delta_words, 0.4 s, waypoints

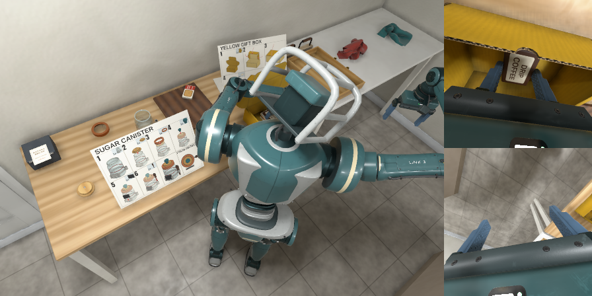R 747 758 695, 0 100 0, -97 0 22, 110. L 345 1096 993, -15 96 24, -84 1 -54, 54. Base. Camera 1159, 6 82 57, 100 -7 0

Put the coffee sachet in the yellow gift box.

R right 0 L left 1 down 7 away 1 tipaway 0 open 17 B500500500
